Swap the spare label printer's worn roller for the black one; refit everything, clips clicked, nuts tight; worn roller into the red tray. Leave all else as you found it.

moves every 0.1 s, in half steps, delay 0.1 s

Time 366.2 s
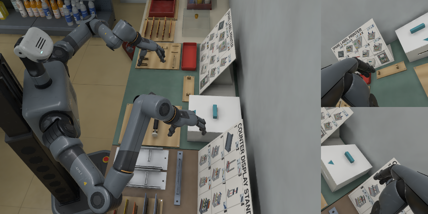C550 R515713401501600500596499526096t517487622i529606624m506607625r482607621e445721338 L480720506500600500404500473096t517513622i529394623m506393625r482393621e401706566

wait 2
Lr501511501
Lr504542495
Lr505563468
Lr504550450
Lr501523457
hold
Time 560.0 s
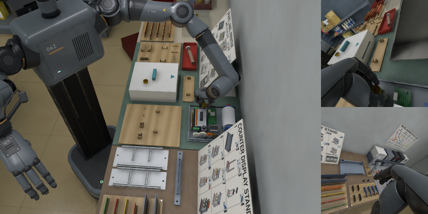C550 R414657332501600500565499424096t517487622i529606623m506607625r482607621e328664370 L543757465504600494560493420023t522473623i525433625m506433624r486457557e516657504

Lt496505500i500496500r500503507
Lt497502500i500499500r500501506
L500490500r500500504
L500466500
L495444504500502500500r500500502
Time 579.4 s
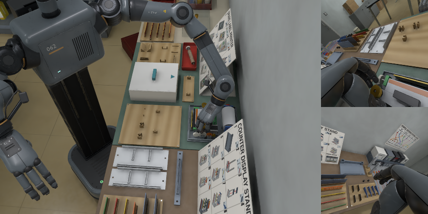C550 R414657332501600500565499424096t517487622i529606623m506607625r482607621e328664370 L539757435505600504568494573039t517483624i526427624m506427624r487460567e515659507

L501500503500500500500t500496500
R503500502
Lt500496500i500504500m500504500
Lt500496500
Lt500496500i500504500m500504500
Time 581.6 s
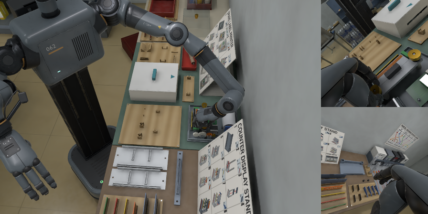C550 R414657332501600500565499424096t517487622i529606623m506607625r482607621e328664370 L540757435506600497591493459017t517470623i525437624m506436624r487459558e509667480

L501500498501612498500m500509497e491468457
L501500498501612498500
L500500500501612498500t501483495r500498499
L500500500500612500500
L500500500500610500500
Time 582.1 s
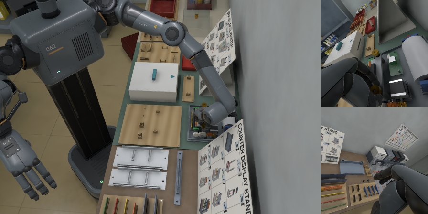C550 R414657332501600500565499424096t517487622i529606623m506607625r482607621e328664370 L540757435501600493511493401017t518470623i525437624m506436624r486457556e509656474

L500500500500612500500
L500500500500612500500e511452522
L500500500500612500500e516462540
L500500500500612500500t496483494m500506497
L499500502500610500500e516470555
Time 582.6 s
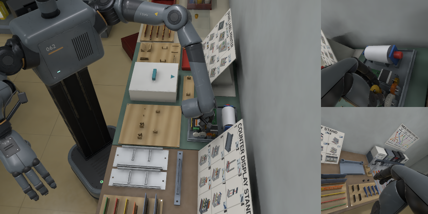C550 R414657332501600500565499424096t517487622i529606623m506607625r482607621e328664370 L540757434495600496420493441016t521470623i525437624m506437624r486457556e512643481

L498502503500610500500
L499502502499610502500t493483495i500507498e514482571
L500500500499586502500
L499500504500542500500
Lt493485495m500508498
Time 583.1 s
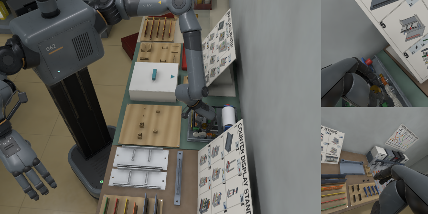C550 R414657332501600500565499424096t517487622i529606623m506607625r482607621e328664370 L539757434493600501402493517015t522468623i525437624m506436624r486457556e515639494

L503500507500500500500
hold
Lt491486495m500509497
Lt495493498i500504499m500505498
Lt500499500i500499500m500501500
Lt500501500m500499500
Lt499501500i500498500m500498500
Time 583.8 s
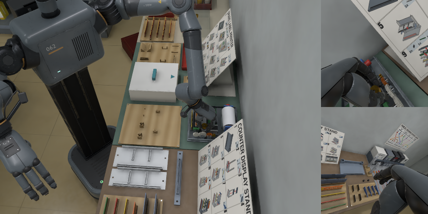C550 R414657332501600500565499424096t517487622i529606623m506607625r482607621e328664370 L539757434493600501402493517017t523469623i525436624m506435624r486457556e515639494

L501502506t498502500i500498500m500497500
Lt498502500i500498500m500497500
Lt496507500i501494500m500494500r500502504
Lt495508500i501493500m500496500r500501505
Lt495507500i500495500r500501505
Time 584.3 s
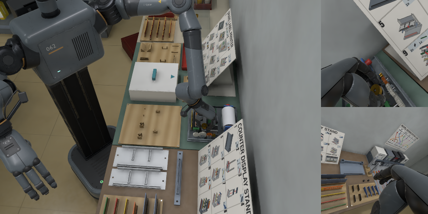C550 R415657333501600500565499424096t517487622i529606623m506607625r482607621e328664370 L540757435493600501402493517031t519476624i526429624m506429624r487458559e515639495

Lt497502500i500499500r500501505
L500484500r500501505
L500458500t500499500r500501504
L498438503498488499500
L492436509498466499500
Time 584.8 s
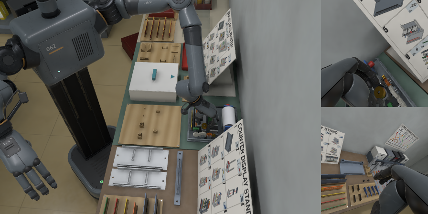C550 R415657332501600500565499424096t517487622i529606623m506607625r482607621e328664370 L540750435494600500401494513033t517478624i526428624m506429624r487459566e514634498

L485452519500440500500r500500501
L481476528503412499500
L471494538503394499500
L463500550502388497500e499516473
L458500561504388498500e501514488
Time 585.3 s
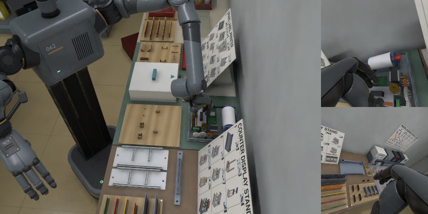C550 R414657332501600500565499424096t517487622i529606623m506607625r482607621e328664370 L533743443496600496422495438033t517478624i526428624m506429624r487459567e514634495

L449500574503388499500e504518508
L440500583503388499500
L434498595504386501500
L431498600504390501500
L427498605503400502500
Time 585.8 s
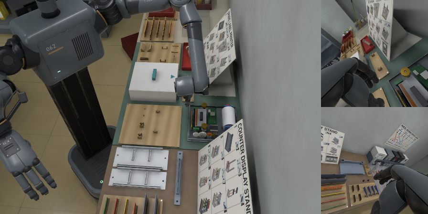C550 R414657332501600500565499424096t517487622i529606623m506607625r482607621e328664370 L518742466502600497513496401033t517478624i526428624m506429624r487459567e515637507

L426498607503406502500
L425498609503408502500e474486611
L423498607502412504500e459488622
L423498607502418504500e442488633
L425498609501424503500
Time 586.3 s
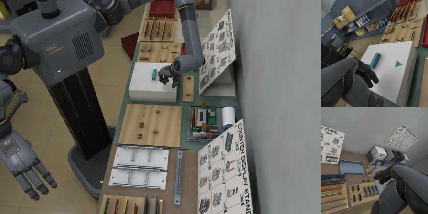C550 R415657332501600500565499424096t517487622i529606623m506607625r482607621e328664370 L498742495501600500581499442033t517478624i526428624m506429624r487459567e506634538

L426498607501428503500
L432496594501438503500
L446496575502450501500
L465498547502468501500
L487500518
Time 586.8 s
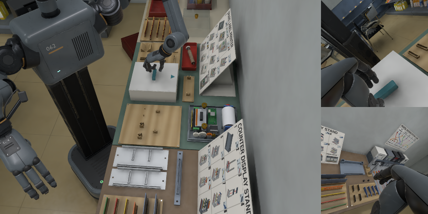C550 R414657333501600500565499424096t517487622i529606623m506607625r482607621e328664370 L482741517501600500599499489033t517478624i526428624m506429624r487459567e485627560

hold
L503502499
hold
hold
hold
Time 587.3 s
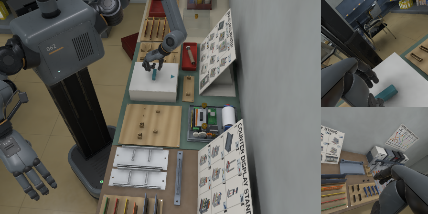C550 R414657332501600500565499424096t517487622i529606623m506607625r482607621e328664370 L482741517500600501599500490033t517478624i526428624m506429624r487459567e485627561

L499500502
L499500502
hold
hold
hold
L498518499500498500500
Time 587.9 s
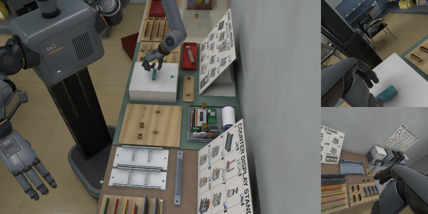C550 R414657332501600500565499424096t517487622i529606623m506607625r482607621e328664370 L482741517500600501599500490033t517478624i526428624m506429624r487459567e485627561

L498536499
L500544500
L501542498
L500534500
L499522502
